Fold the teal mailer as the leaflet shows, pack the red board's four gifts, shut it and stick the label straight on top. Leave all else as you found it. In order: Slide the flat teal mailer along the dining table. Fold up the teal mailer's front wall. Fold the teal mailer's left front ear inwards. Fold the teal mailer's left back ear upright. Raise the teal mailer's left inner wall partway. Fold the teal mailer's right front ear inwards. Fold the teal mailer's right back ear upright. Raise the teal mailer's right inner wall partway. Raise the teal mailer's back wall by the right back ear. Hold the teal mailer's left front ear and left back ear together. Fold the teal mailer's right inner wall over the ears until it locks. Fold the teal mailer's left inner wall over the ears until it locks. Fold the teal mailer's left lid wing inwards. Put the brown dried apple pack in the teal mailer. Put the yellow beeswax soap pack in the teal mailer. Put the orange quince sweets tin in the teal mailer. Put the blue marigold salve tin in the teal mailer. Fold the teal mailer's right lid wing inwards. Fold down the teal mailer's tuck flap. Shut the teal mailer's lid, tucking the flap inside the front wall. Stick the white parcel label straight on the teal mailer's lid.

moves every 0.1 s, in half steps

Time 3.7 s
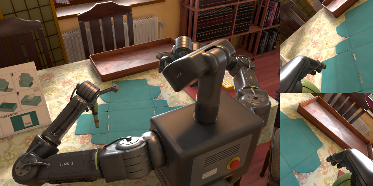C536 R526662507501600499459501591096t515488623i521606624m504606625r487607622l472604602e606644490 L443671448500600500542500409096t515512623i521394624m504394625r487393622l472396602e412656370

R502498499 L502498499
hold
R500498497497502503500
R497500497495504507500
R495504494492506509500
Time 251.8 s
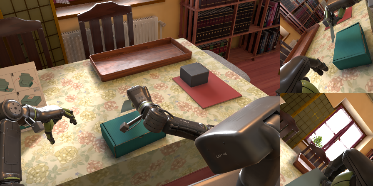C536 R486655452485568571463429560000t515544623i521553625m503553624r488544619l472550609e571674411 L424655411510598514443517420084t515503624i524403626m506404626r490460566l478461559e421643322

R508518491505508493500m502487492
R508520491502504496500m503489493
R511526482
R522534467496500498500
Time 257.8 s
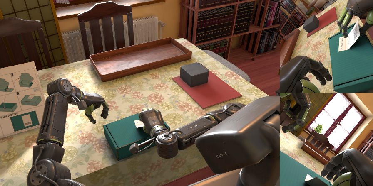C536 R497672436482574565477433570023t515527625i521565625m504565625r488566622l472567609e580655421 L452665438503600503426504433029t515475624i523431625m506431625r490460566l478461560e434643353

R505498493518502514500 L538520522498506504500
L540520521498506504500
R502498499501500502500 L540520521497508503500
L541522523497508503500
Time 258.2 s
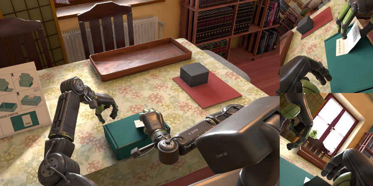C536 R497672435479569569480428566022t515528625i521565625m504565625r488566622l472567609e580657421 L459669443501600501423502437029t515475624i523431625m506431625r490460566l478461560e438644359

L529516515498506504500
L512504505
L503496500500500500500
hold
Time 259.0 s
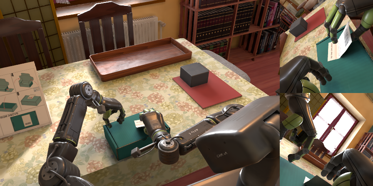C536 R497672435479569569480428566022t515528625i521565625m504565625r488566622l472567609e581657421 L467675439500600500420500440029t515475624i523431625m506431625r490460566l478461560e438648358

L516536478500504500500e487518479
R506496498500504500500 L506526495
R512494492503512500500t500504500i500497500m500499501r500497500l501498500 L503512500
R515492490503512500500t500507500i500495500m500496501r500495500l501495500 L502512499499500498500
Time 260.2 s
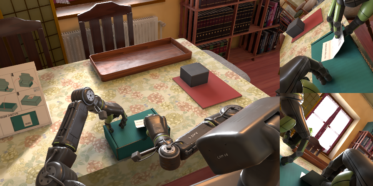C536 R501672432483568571484427567000t515540625i521553626m504553626r488552622l472556609e578657420 L468678438500600500419500441030t515476625i523431625m507431625r490460566l478461560e436650356

Rt502521491i499490496m500497497
Rt502521491i499489495m500495497
Ri499488495l500499500
R501492502494500500500 Lt499500500
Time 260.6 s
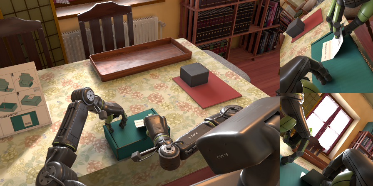C536 R501672432484569571484427567000t515544624i521554626m504554625r488549622l472551609e578657420 L468678438500600500419500441030t515476625i523431625m506431625r490460566l478461560e436650356

R500486506487500498500t502518493 Lm500498502
R499484508483500496500t502517493m500494497
R499484511479500494500
R501484513479500494500 Lm500497501
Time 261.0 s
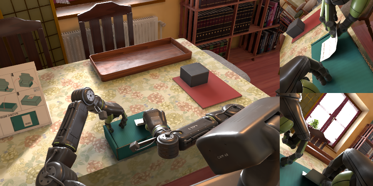C536 R500670434486578560482438576000t515544624i521554626m504554625r488549622l472550609e579656421 L468678438500600501419501441030t515476625i523431625m506432625r490460566l478461560e436650355

R499486511480500496500
R501488507487500498500 Lm500496501
R501488502493500498500 Lt500499499
hold
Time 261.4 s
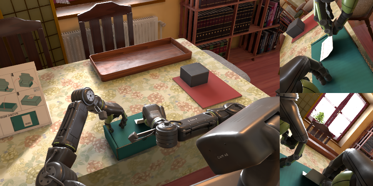C536 R500667434488584553481445581000t515544624i521554626m504554625r488549622l472550609e579655421 L468678438500600501419501441030t515476624i523431625m506431625r490460566l478461560e436650355

hold
Lt500499500
Lt501496500i500502500m500500501
R502498499 Lt501491498i500504499m500504499r500500497l501500498
R498478510505494503500e511482506 Lt501485497i499507498m500506498
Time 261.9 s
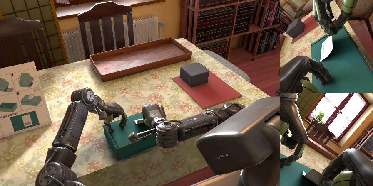C536 R500667434488584554481445581000t515544624i521554626m504554625r488549622l472550609e579654421 L468678438501600501419501441029t515476624i523432625m506431625r490460565l478461559e436650355

R491452526514486504500 Lt501487498i500505499r500500497l501500497
R485444537521478506500 Lt500493499i500502500m500502500r500500497l501500497
R476454540521474508500 Lt499507502i501494502m500495502r500500502l500500502
R472474541518476508500 Lt499510502i501493502r500500502l500500502
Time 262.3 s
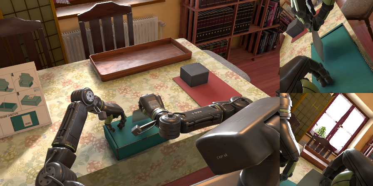C536 R497658441478577560473436572000t515544624i521554626m504554625r488549622l472550609e585649423 L467678438500600500419501441016t516468623i523437624m506436623r490460562l479460556e436650355

R469492541514480507500 Lt499511502i501491502m500494502r500499503
R479504524508488503500 Lt499511502i501492501m500495502r500500502l500500501
R494506508 Lt499511502i501492501m500495502
R500502500 Lt499511502i500493501
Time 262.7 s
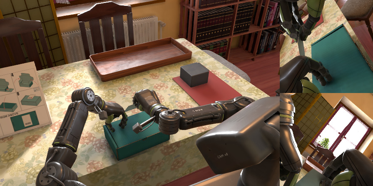C536 R491657447468571563468429563000t515544624i521554626m504554625r488549622l472550609e587650424 L468678438501600501419501441026t515473624i524430625m506432625r490460566l479461559e436650355

Li500496501m500495502
L502498499500500500500t499510501
Lt500510501i500499500
Lt500505501i500503500m501496501
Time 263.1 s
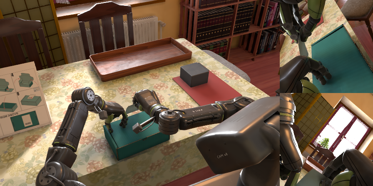C536 R491657448468571563468429563000t515544624i521554626m504554625r488549622l472550609e587650424 L468678438501600501419501441039t514482625i524426626m506430626r490460566l479461559e436650355

Lt501496500i500504500
Lt501493499i500504499m501498500
Rt501517493i499487495m501494498
R503504497 L500504500498500501500t500494499
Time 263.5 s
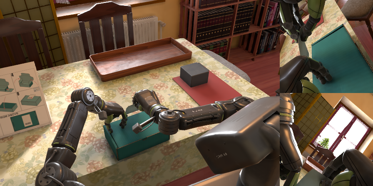C536 R491657448468571563468429563000t515544624i521554626m504554625r488549622l472550609e587650424 L468678438501600501419501441036t515481625i524430626m507429626r490460566l479461559e436650355

R505512496 L500512500t500493499
R511522485 L500516500497500503500t500493499m500500501
R521530466 Lt500492499m499501501
R524538458 Lt500491498
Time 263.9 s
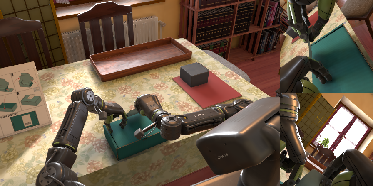C536 R493662444468570563468429563000t515543624i520553626m504554625r488549622l472550609e588654423 L468678438500600501419501441036t515481625i524431625m507428625r490460566l479461559e436650355

R521544460e509524498 Lt500490498
R518546469 Lt500489498m499502502
R514544474 Lt501488498i500500501
R511532482 L498514501497500503500t501487498m499503502
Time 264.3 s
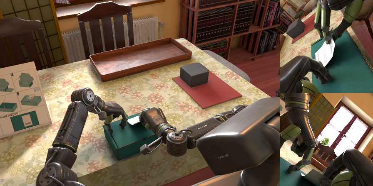C536 R497671436468570563468429563000t515543624i520553626m504554625r488549622l472550609e590660422 L468678438501600501419501441036t515481625i524431625m506429625r490460566l479461559e436650355

Lt501486498
R502502499 Lt501485498m499504502
Lt501484497
Lt501483497
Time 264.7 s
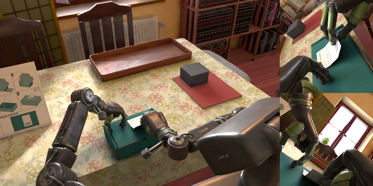C536 R497673435468570563468429563000t515543624i520553626m504554625r488549622l472550609e590661422 L468678438501600502419502442035t514480625i524431626m506429626r490460566l479461559e436650355

Lm500505501
Lt502482496
R501500504 Lt502481495i500500499
Lt502480495m499506500
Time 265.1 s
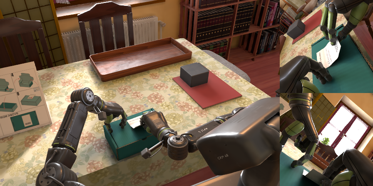C536 R497673435468571563468429563000t515543624i520553626m504554625r488549622l472550609e590661422 L468678438501600502419502442035t515480625i524431626m507429626r490460566l479461559e436650355

Lt502479495m499506500
hold
L500516500t502478495m499507500
Rt502521490i500484492m500493496 L500512500t502477494
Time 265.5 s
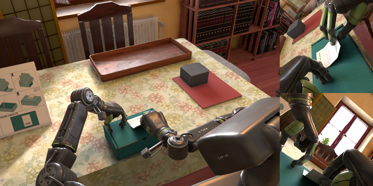C536 R497673435468571563468429563000t515543624i520553626m504554625r488549622l472550609e590661422 L468678438501600502419502442035t515480625i524431625m506429626r490460566l479461559e436650355

Rt504531483i499479489m500490494 L500496500
Rt504532482i499479489 L511478506t502477493m500508499
Rt504533482i497480490m501489494 L544466528t500502500
L578468546t499514504m501497499
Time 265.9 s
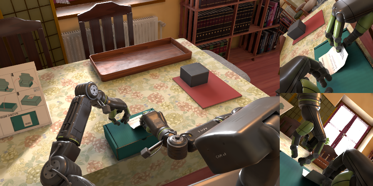C536 R497674436468571563468429563000t514544624i521553625m504554625r488549622l472550609e590661422 L473674442500600500419500441013t516461620i524431625m506436625r490460566l479461559e439648359

Ri498479489 L592486553t499516505m500495500
L582508548t499511503e552492547
R502498499500498500500 L551528527m500497500
Rt503523489i498485493m500492496 L518534508m500499500
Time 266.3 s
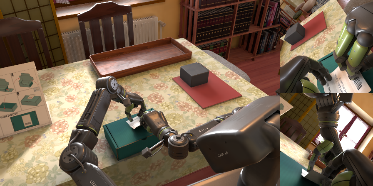C536 R497674436468571563467429563000t515544624i522552625m505554625r488549622l472550609e590661422 L487677451499600499419499441029t515475624i524431625m506431625r490460566l479461559e449646369

R499498498t501507498i499496499m500497499 L502524499
R497494500t499499500i499501500m500501500r500501500l500501500
R497492503t499497500i498503500m500504500r500504500l500504500 Lm500498501
R498494504t500494500i499506500m500506500r500507500l500506500
